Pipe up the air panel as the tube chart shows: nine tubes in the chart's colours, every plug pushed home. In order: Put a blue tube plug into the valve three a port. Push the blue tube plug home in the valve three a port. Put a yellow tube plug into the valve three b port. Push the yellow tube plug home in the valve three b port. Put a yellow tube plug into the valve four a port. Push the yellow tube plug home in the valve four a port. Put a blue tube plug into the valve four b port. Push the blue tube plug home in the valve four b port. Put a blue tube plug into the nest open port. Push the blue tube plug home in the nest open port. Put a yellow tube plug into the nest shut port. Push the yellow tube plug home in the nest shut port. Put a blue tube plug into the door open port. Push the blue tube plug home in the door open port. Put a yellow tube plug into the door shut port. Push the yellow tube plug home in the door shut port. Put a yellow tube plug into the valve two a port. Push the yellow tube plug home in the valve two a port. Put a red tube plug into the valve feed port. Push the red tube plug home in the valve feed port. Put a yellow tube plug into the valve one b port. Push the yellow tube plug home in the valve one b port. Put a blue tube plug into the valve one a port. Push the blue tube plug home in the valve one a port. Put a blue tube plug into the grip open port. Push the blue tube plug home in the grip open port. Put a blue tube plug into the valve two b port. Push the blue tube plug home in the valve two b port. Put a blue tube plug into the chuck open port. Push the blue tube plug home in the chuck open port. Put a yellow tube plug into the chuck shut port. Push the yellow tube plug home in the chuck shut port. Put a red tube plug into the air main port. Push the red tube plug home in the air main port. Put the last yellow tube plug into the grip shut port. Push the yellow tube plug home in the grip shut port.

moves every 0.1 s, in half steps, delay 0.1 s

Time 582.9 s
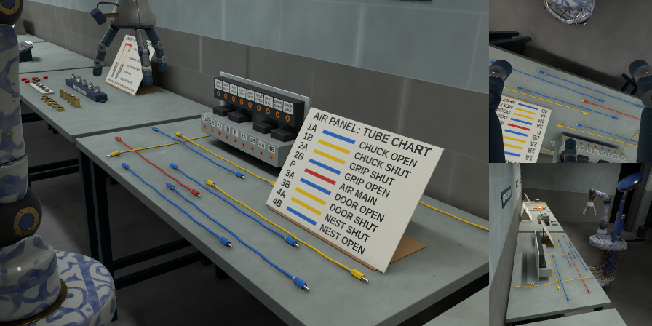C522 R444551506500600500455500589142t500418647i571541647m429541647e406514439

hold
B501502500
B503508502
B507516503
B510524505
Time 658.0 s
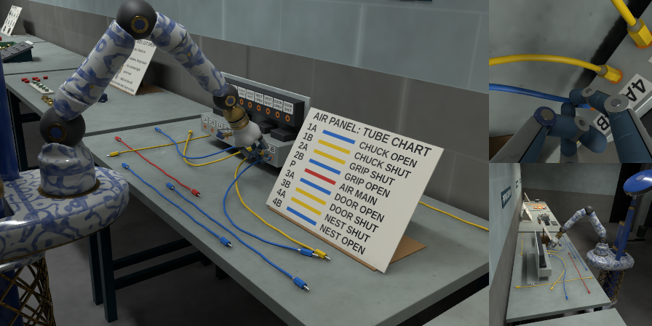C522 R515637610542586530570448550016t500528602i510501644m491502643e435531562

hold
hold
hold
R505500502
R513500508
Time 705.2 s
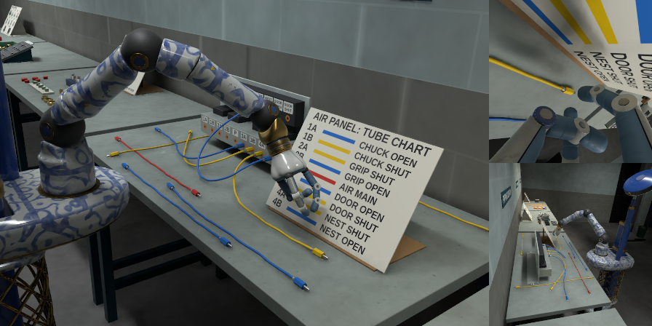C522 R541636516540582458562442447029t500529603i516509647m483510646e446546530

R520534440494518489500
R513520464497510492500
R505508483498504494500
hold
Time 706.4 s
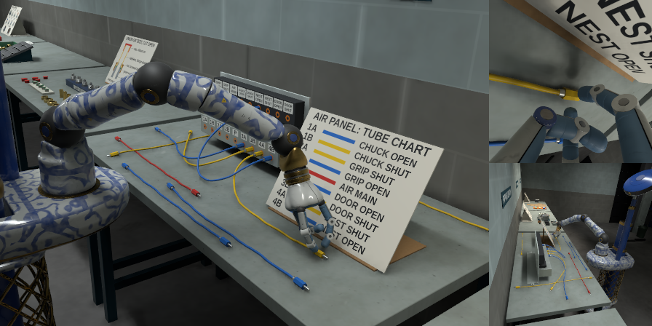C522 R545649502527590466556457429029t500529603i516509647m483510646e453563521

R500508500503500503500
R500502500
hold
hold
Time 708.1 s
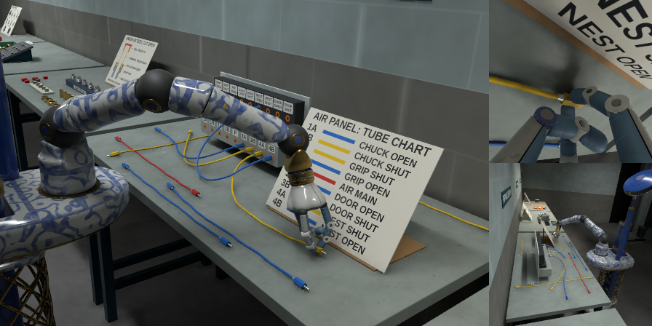C522 R544648502523593471558463427018t500529603i510503644m489503645e453564520

R433428544503472503500
R414442557504462505500
R403452561504458505500
R401454564504460505500e408424498
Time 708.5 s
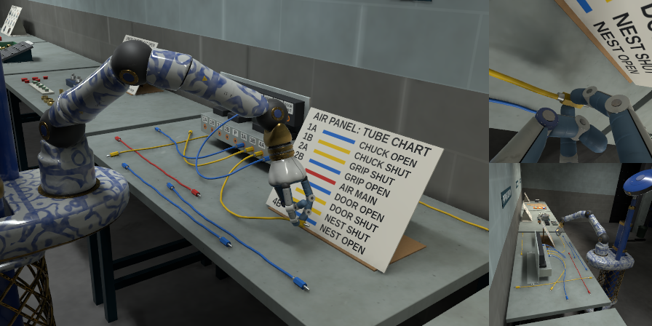C522 R529634512528593477573464442018t500529603i510503644m489503645e435542517

R402454566503460503500e408432502
R405454567503460503500e407436511
R405454569503464501500e408440521
R411454573503468501500
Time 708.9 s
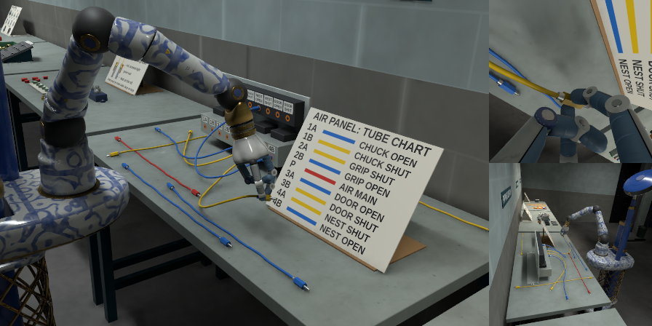C522 R511625524532594485585465462018t500529603i510503644m489503645e420531519

R416452580503476501500
R421452583503486503500e420454562
R422452586503490503500e422462567
R425456589503490503500e428478536
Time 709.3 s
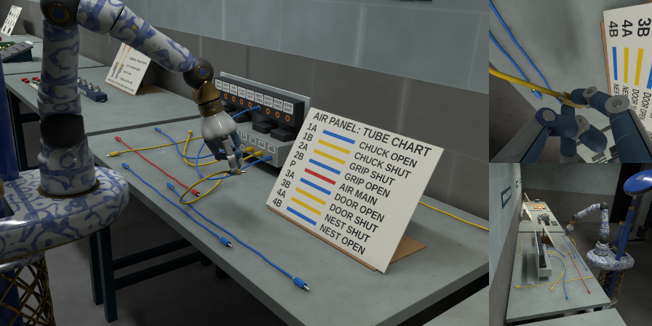C522 R493616540534593491591464477018t500529603i510503644m489503645e402520530

R426456591501490502500e437496488
R428454591501492502500e448508459
R436454596503492501500e469512460
R447456603503488501500e496510470
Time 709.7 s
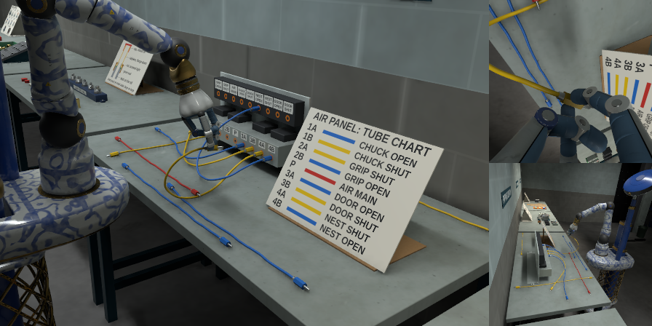C522 R478607558534594492592465483018t500529603i510503644m489503645e388517532

R465462612501482504500e518500496
R484468618501476504500e529492530
R502476622501472504500e532484561
R517480621503470501500e529482583
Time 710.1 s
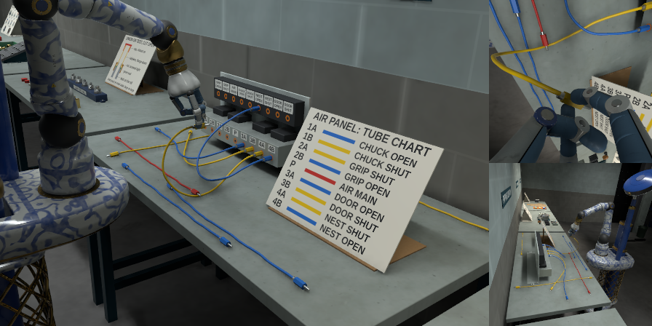C522 R470599584534594497594466496018t500529603i510503644m489503645e391517535

R527482622502470499500e521482603
R533486620502468499500e506488627
R548486613502466499500e487498665
R566486604502462499500e493516682
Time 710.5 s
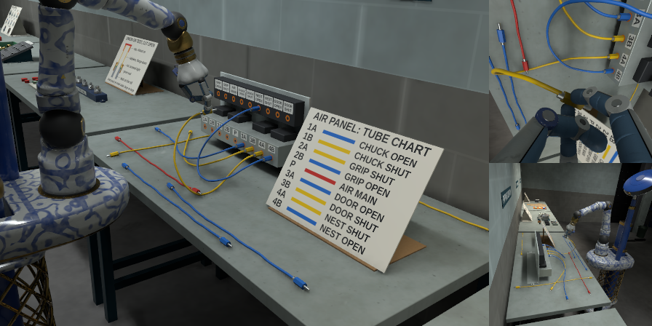C522 R474597605533594503593467514018t500529603i510503644m489503645e393514554

R588492590500458500500e526536667
R604502574499456503500e564554641
R611512563501456504500e584568621
R607522558503458501500e592580606
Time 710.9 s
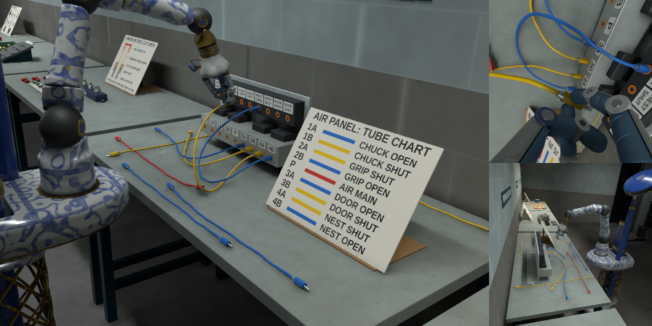C522 R493596626527596511585471543018t500529603i510503644m489503645e402525595

R592536551502472499500e580582589
R570546543e560572564
R545540531e540548537
R527528518
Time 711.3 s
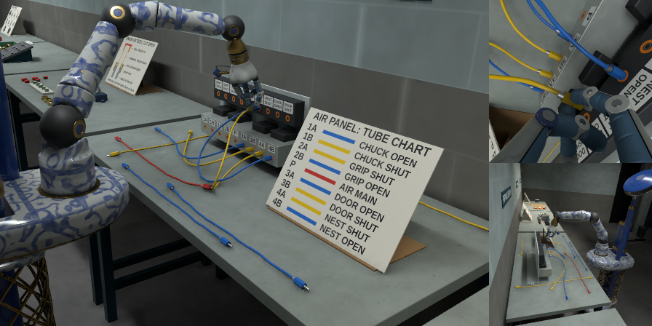C522 R508603636523596515578473556018t500529603i510503644m489503645e414537608

R513512508
hold
hold
hold
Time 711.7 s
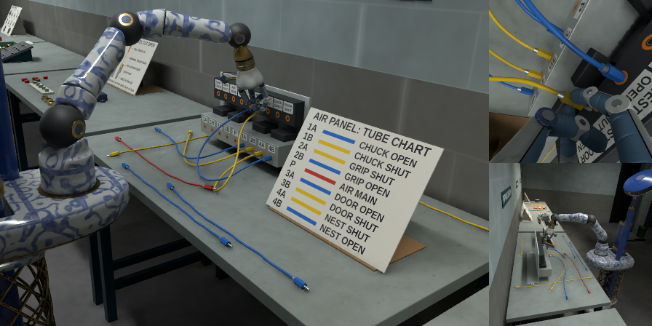C522 R512607638523596516578471556018t500529603i510503644m489503645e418541610

hold
hold
hold
hold
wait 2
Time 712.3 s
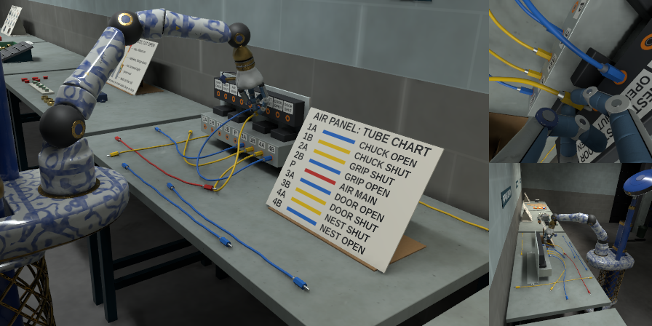C522 R512607638524596517578471556018t500529603i510503644m489503645e417541610

R502506506501500497500
R505512509503500497500
R508514510503500497500
R510512509503500497500e501512510
R507506508e501514515
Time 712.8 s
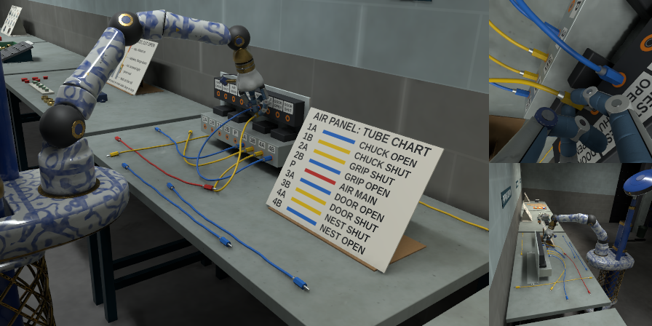C522 R513609640526595518577468555018t500529603i510503644m489503645e418542611

R506502506e502514512
R506500504
R507500502
hold
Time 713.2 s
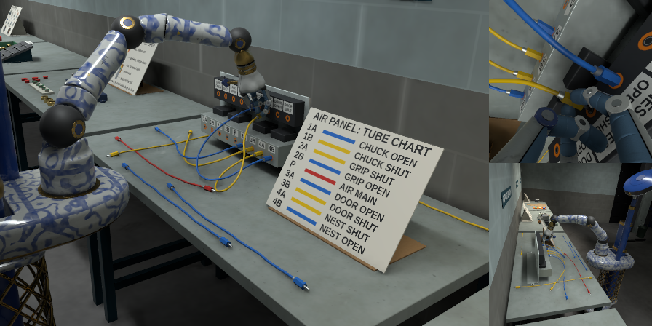C522 R514610641526595519577468555018t500529603i510503644m489503645e418544613

hold
hold
hold
hold
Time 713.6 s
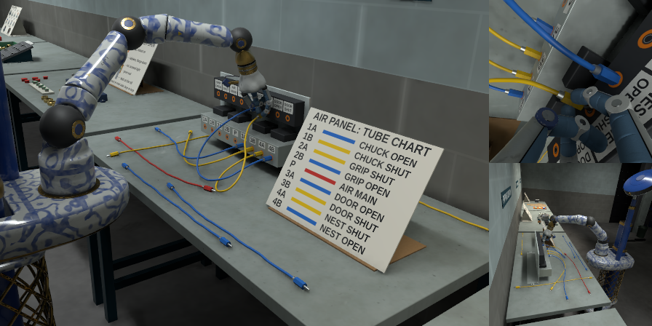C522 R515610641526595519577468555018t500529603i510503644m489503645e419545613

hold
hold
hold
hold
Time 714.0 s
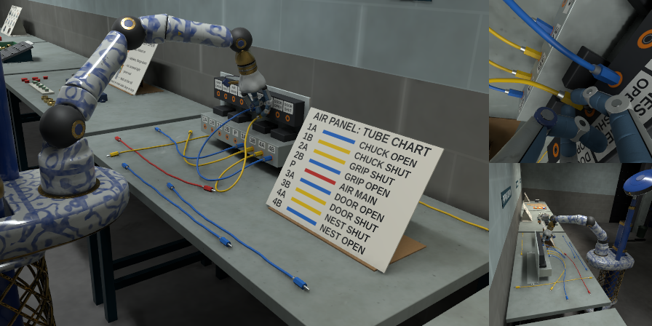C522 R515610641526595519577468555018t500529603i510503644m489503645e419544613

hold
hold
hold
hold
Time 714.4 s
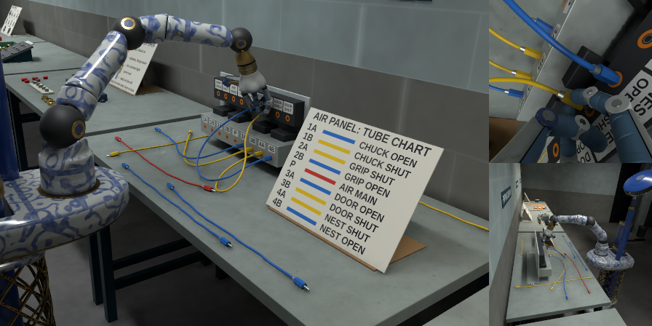C522 R515610641526595519577468555018t500529603i510503644m489503645e419544613

hold
hold
hold
hold
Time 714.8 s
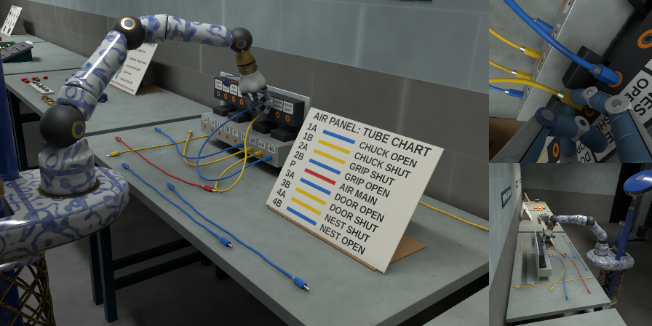C522 R515610641526595519577468555018t500529603i510503644m489503645e419544613

hold
hold
hold
hold
hold
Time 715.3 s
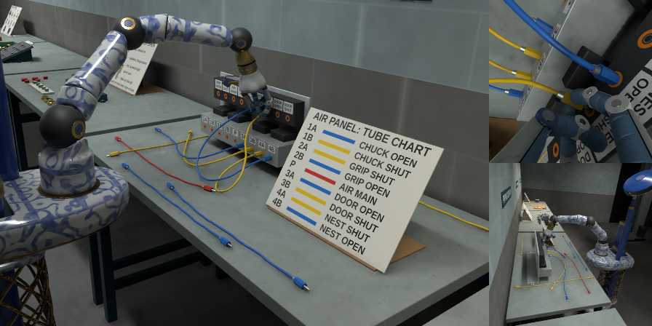C522 R515610641526595519577468555018t500529603i509503644m489503645e419544613

hold
hold
hold
hold
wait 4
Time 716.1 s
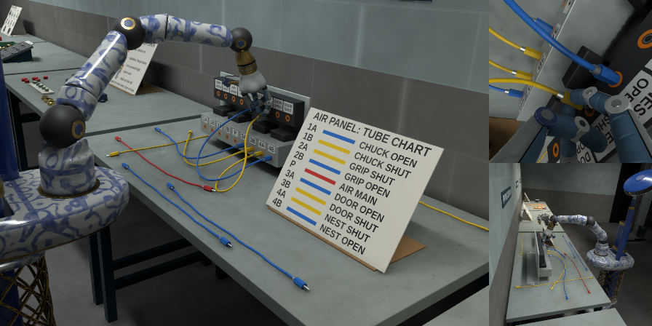C522 R515610641526595519577468555017t500529603i509503644m489503645e419544613

hold
hold
hold
hold
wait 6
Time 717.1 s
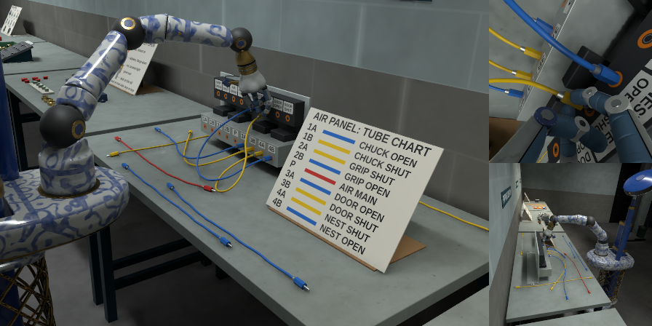C522 R515610641526595519577468555017t500529603i509503644m489503645e419544613

hold
hold
hold
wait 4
R501494502
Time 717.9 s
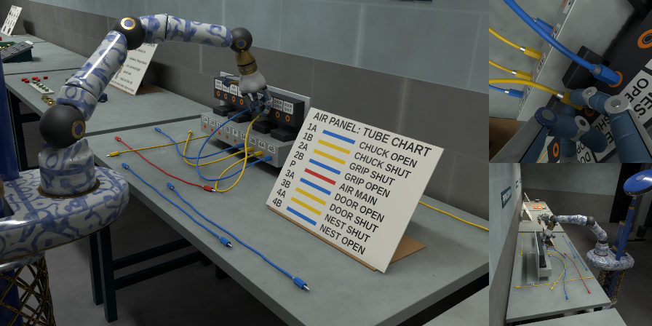C522 R515610641526595519577468555017t500529603i509503644m489503645e419544613

R501490502
R500488500
R500488500
R501490502
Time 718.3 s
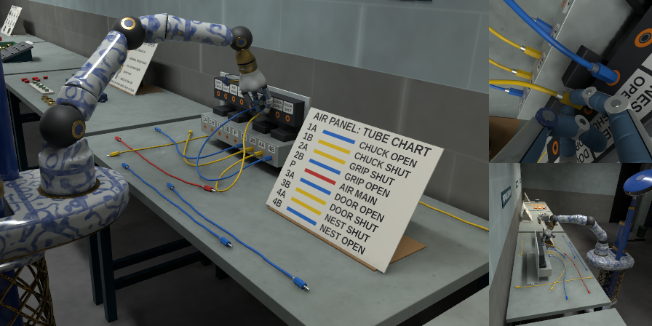C522 R515609641526595519577468555017t500529603i509502644m488502645e419544613

R503492503
R506496504
R506498504
R506498506
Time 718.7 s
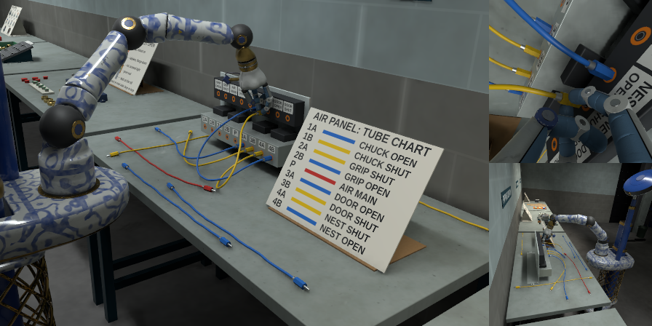C522 R515608641526595518577468555017t500529603i509501644m488501644e419545613

R506498506
R508498506
R508498506501500497500
R505500502507500489500
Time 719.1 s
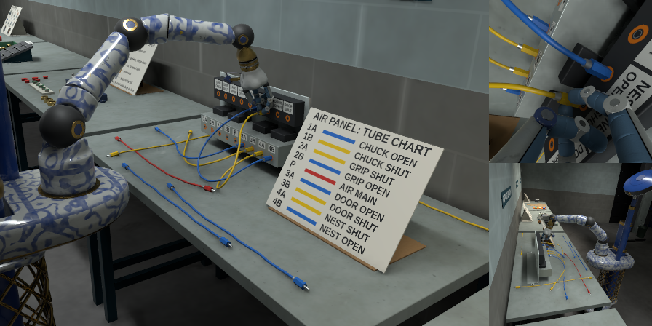C522 R516608642526595518577468555017t500529603i509500644m488500644e420545613

R497500499514500480500t500499497
R495500498517500477500t500499496
R494500496516500478500t500499498
R496500495509500484500
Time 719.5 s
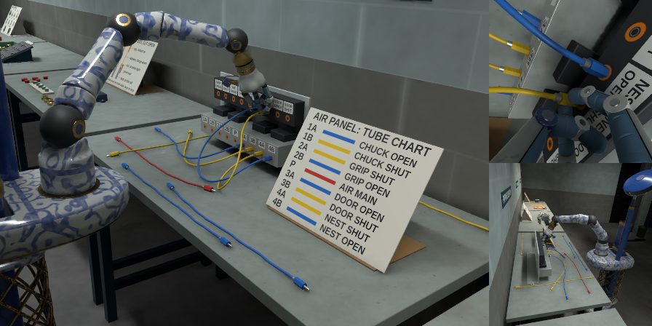C522 R516608642536590526573456552017t500528600i509500644m488499644e415541612

R497498497t500500502
Rt500501502
hold
Ri499503498m501503498
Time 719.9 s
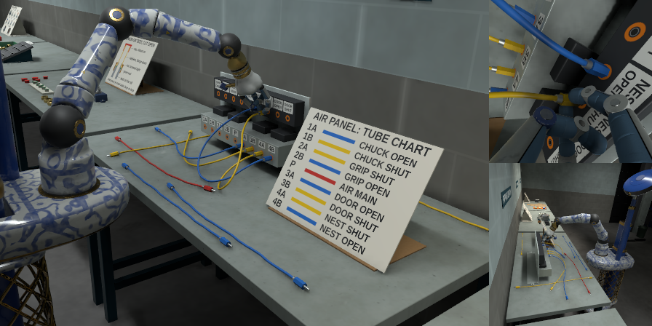C522 R516608642542586530570449550017t500528601i510501644m488500644e411538610

Rt500500501i509505499m491505499
hold
R500500500t500500499i509504498m491504498
Ri505505502m497504502
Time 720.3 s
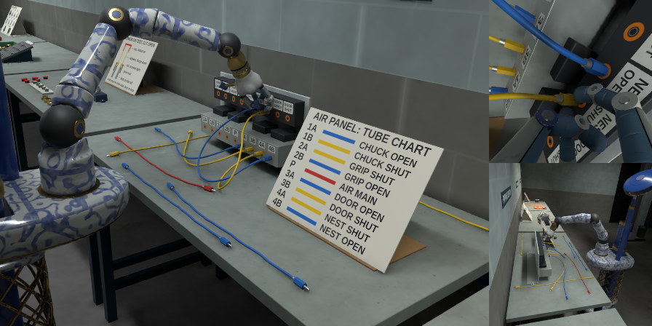C522 R516608642542586530570449550028t500528602i517505642m480505643e411538610

Ri501504503m501504503
Ri498503504m504503504
hold
Rt500500501i498500501
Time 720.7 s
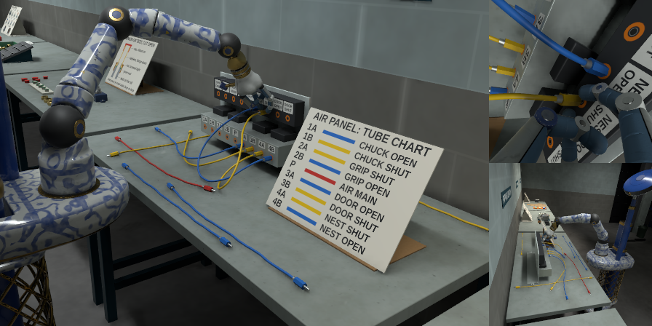C522 R516608642542586530570449550031t500528601i518509646m481509646e411538610

hold
Rt500500501
hold
Rm501501500
R497500499
R489502493
R482506485
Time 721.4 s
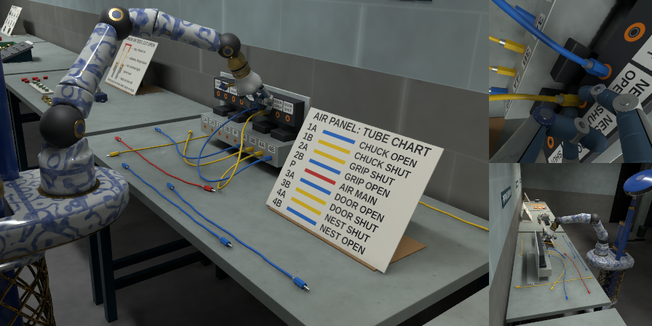C522 R516608642542586530570449550029t500529602i517509646m484510647e411538610

R480506484
R483506487
R489504493
hold
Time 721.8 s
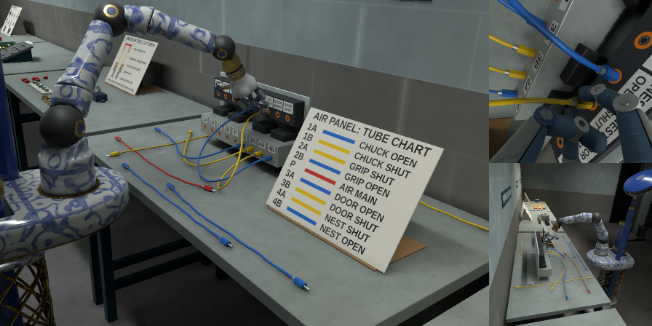C522 R512609639542586530570448550029t500528602i517509646m484510647e408535608

hold
hold
Ri485492494m515491493
hold
Ri486492494m515491493
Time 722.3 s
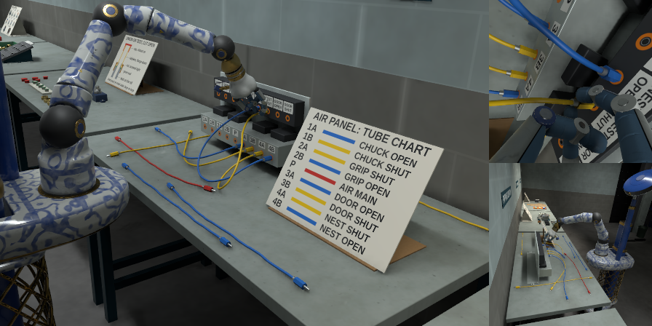C522 R512609639542586530570449550020t500528602i511506644m489506644e408535608

Ri485493493m516493492
Ri484494491m517494490
Ri484495491
Rt500500499m516496490
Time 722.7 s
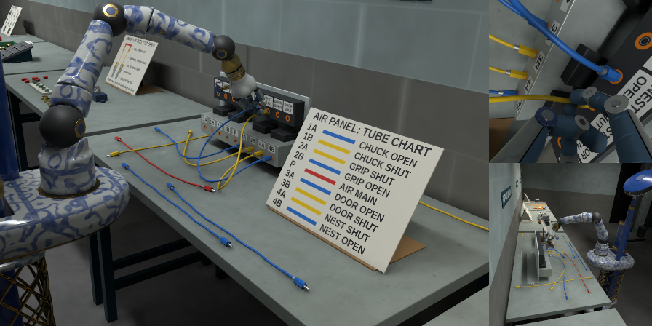C522 R512609639542586530570449550016t500528602i509503644m491503644e408535608

hold
Rm516496491
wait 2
R506500504
R511498509
R517498513
R520500514
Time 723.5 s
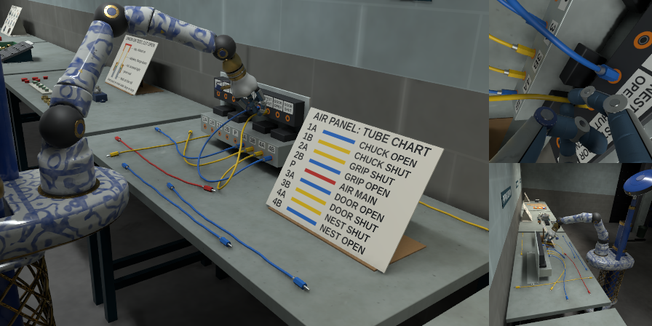C522 R513609640542586530570449550015t500528601i509499643m491499643e409536609

R522500516t500500501
R522500516t500500499i486505495m515506495
R522500516i487508497m514509497
R523502517i484508495m516508495
